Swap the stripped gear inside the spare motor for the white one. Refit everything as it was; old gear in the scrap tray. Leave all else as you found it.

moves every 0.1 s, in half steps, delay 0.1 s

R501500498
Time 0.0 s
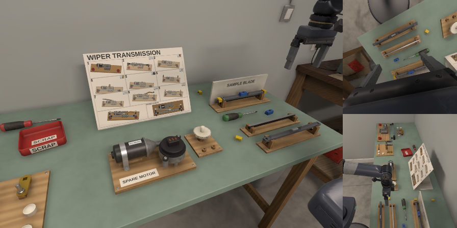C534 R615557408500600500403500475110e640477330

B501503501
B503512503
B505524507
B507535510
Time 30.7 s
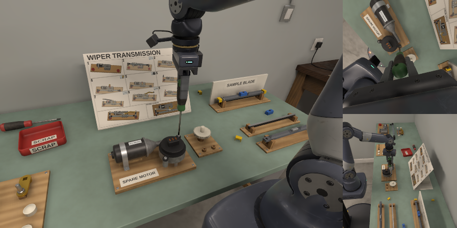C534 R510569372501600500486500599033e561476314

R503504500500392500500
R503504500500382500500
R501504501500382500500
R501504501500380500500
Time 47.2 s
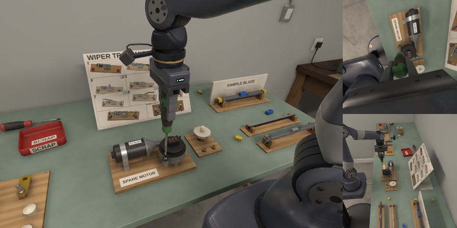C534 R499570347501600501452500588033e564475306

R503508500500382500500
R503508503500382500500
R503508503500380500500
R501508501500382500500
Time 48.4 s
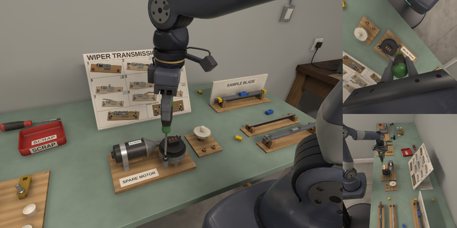C534 R499570347499600500500500400033e565475306

R501506499501380501500
R501506499501378501500
R500506500500380500500
R501506501500380500500
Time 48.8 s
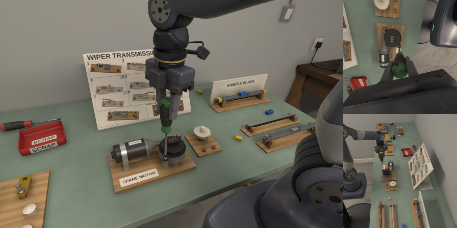C534 R499570347499600499578500437033e564475306

R503506500500378500500
R503506500501380501500
R503506500501382501500
R503506500500408500500
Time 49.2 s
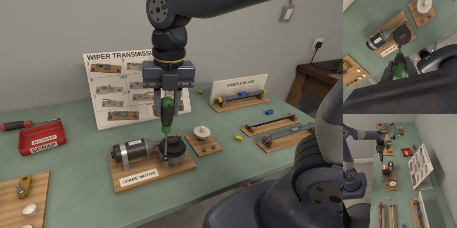C534 R499570347500600498597500523033e564475307

R503506500500452500500
hold
hold
R501496501
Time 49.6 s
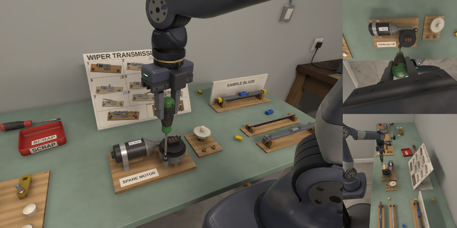C534 R499570347501600499579500561033e564475307

R501490501500508500500
R501488501500550500500
R503494500500594500500
R503498500500612500500
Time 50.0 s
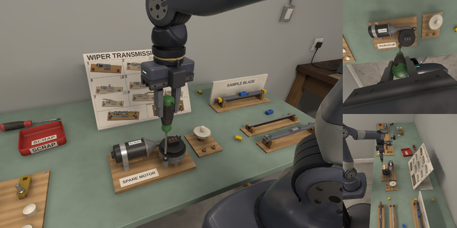C534 R499569347500600499588500547033e564475306

R501498501500618500500
R501498501499620499500
R501500501499620499500
R501500501500616500500
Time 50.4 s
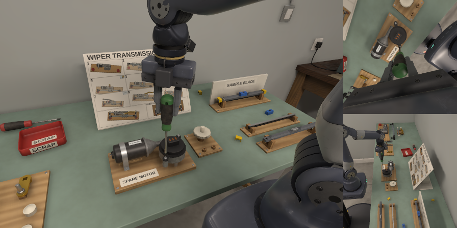C534 R499568347499600498592500462033e565475306

R503498500500616500500
R503498500500620500500
R503500500500620500500
R503500500500616500500
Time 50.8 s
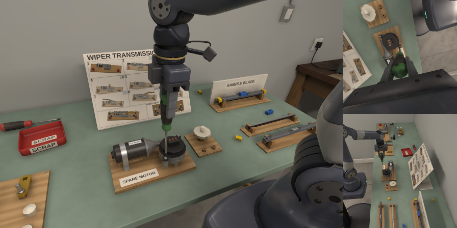C534 R499568347498600500528500404033e565475306

R501498499500620500500
R500498500500618500500
R501498501500618500500
R503498500499618501500
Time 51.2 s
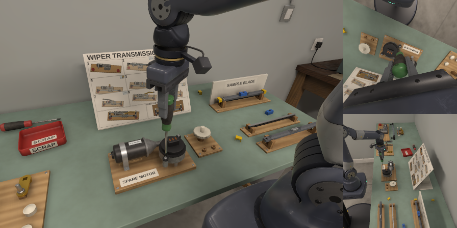C534 R499568347499600501443500418033e566475305

R501498499499616501500
R503500500500620500500
R503500500500620500500
R501500499500618500500
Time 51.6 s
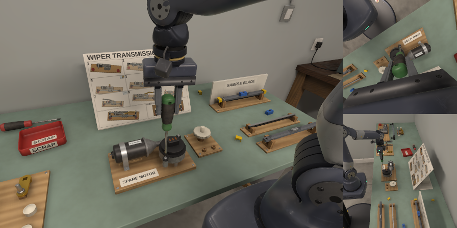C534 R499568347500600501400500494033e565475305

R501498499500616500500
R501498501500616500500
R501500501500610500500
R501500499500568500500
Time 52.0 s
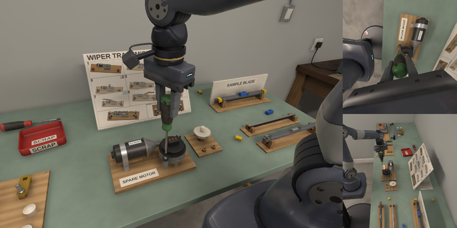C534 R499568347501600501433500574033e565475306

R501498499500524500500
R503498500500504500500
hold
hold
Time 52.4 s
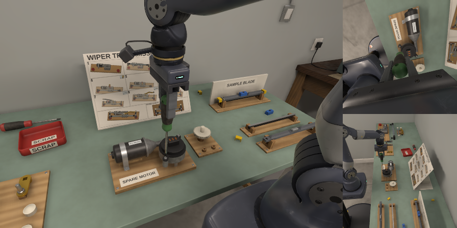C534 R499568347502600501459500591033e565475306

R501500499
R501502499
R503508500
R503512500500492500500
R503510500500452500500
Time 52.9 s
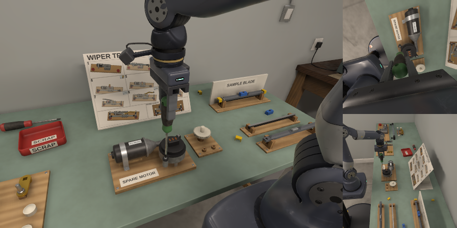C534 R499570347501600501458500591033e564475306

R503504500500406500500
R503504500500386500500
R504504502500380500500
R503504503500380500500
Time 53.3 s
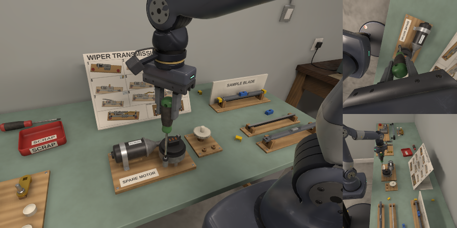C534 R500570347500600501410499544033e565475306

R501504501499380499500
R501504501501380499500
R503504500501380499500
R501504501501380499500
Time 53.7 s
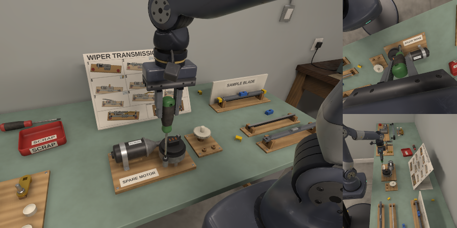C534 R499570347499600501410499457033e565475306

R501504501501382499500
R501504501501380499500
R501504501501378499500
R501504501501380499500
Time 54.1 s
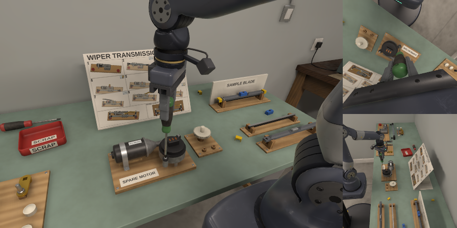C534 R499570347498600500478500403033e565475306

R501504501501380499500
R501504501501382499500
R501504501500382500500
R503504500500378500500
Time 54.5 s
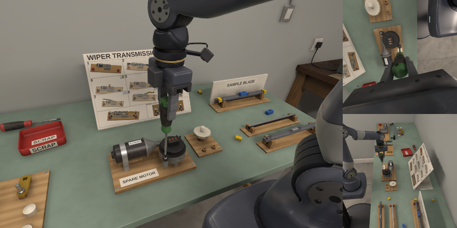C534 R499570347499600499562500422033e564475306

R501504499503380500500
R501504499503382500500
R503504500500382500500
R501504501500380500500
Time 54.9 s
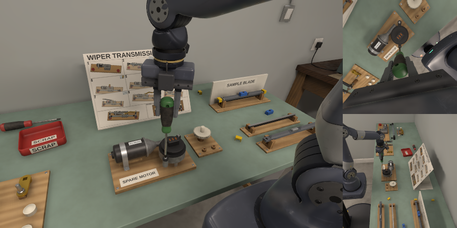C534 R499570347500600499600500500033e564475306

R501504499500386500500
R501496499500430500500
R503488500500484500500
R501488501500546500500
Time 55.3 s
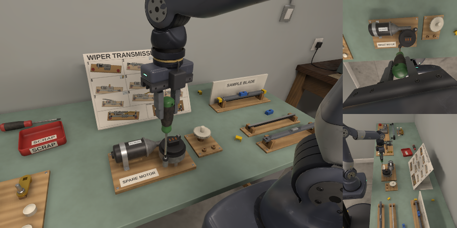C534 R499569347501600499580500559033e564475306

R501494501500592500500
R501498501500612500500
R501500501500616500500
R501500501500616500500
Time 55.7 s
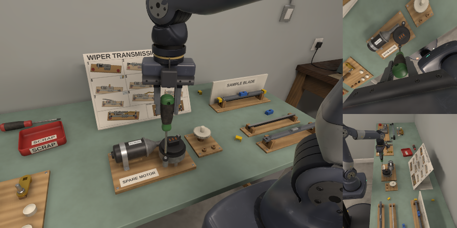C534 R499568347500600499600500494033e565475306

R503498500500618500500
R503498500500618500500
R501500501500618500500
R501500501500616500500
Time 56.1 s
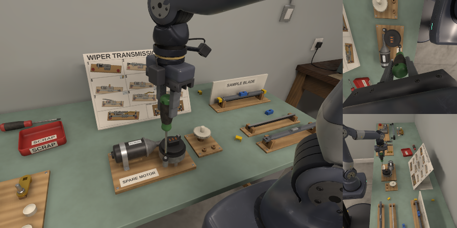C534 R499568347499600499558500418033e565475306

R503498500500618500500
R503498500500620500500
R503498500500618500500
R503500500499620501500
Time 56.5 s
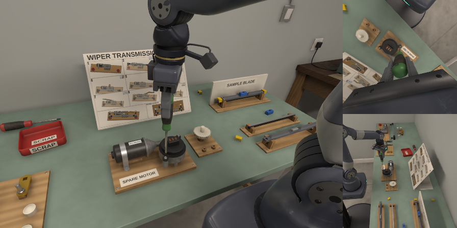C534 R499568347499600501473500404033e566475305

R503500500499618501500
R503498500500618500500
R501498499500618500500
R501498499500620500500
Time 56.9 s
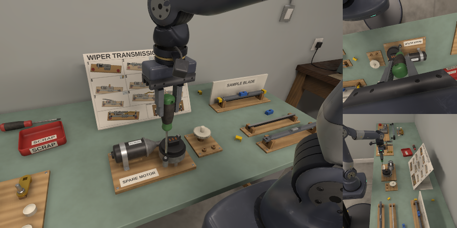C534 R500568347500600501408500461033e566475305

R503498500500620500500
R503500500500618500500
R501500499500616500500
R501498499500618500500
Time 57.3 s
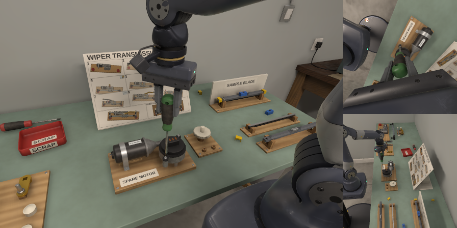C534 R500568347501600501412500548033e565475306

R501498499500610500500
R501500501500570500500
R501500501
hold
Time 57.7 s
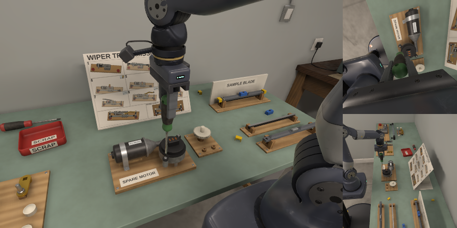C534 R499568347502600500458500591033e565475306

hold
hold
hold
R503500500
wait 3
R500500500500502500500
hold
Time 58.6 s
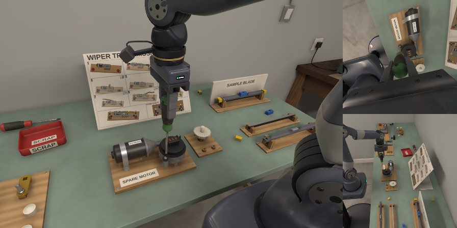C534 R500568347502600500458500591033e565475306

R501506499
R503512500501492501500
R501510501500450503500
R503508500500404500500
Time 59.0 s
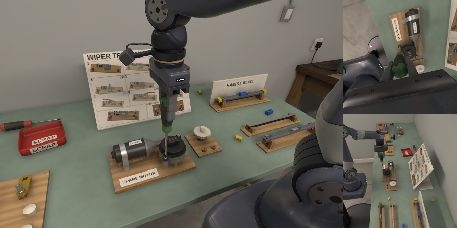C534 R499570347501600501452499588033e564475306

R501506501500386500500
R503506503500380500500
R503506503499382499500
R501506501500382500500
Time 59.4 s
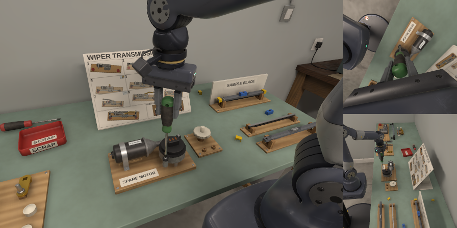C534 R500570347500600501403500522033e565475306

R503506500500380500500
R501506501501382499500
R501506501501380499500
R501506501501380499500
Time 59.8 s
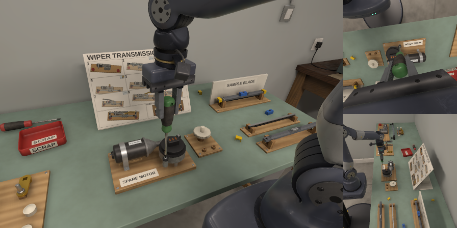C534 R499570347499600501422500438033e565475306

R501506501500380500500
R501506501501380499500
R501506501501380499500
R501506501501380499500
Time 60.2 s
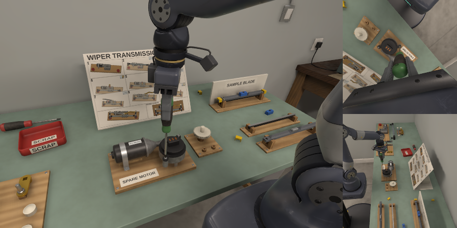C534 R499570347499600500501500400033e565475306

R501506501500382500500
R500506500500378500500
R500506500503382500500
R501506499501382501500
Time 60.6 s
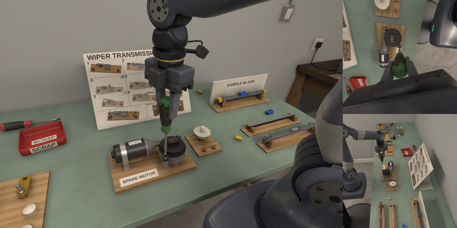C534 R499570347500600498578499438033e564475307

R503506500501380501500
R501506499501380501500
R501506499500380500500
R500504500500388500500
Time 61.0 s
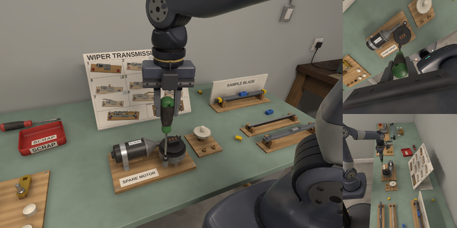C534 R499570347500600499597500523033e564475306

R503496500500430500500
R503490500501482501500
R501488501501546501500
R500494500500594500500
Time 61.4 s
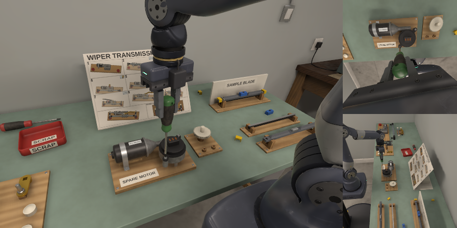C534 R499568347501600499584500555033e564475306

R501498501500614500500
R501500501500616500500
R501498501499618501500
R501498501500618500500
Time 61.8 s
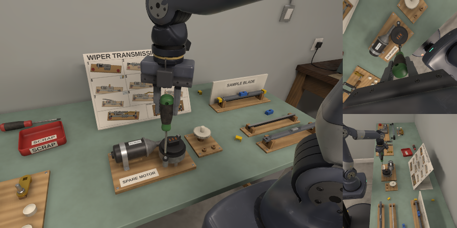C534 R499568347500600499596500473033e565475306

R503500503500616500500
R503500500500620500500
R503498500500618500500
R503498500500618500500
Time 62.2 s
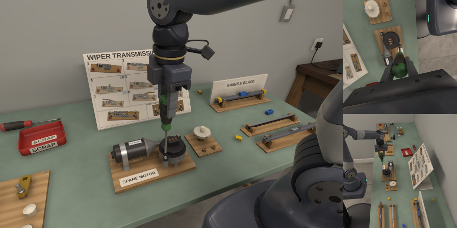C534 R499568347499600500538500408033e565475306

R503500500499616501500
R503500500499618501500
R503498500500620500500
R503498500500618500500
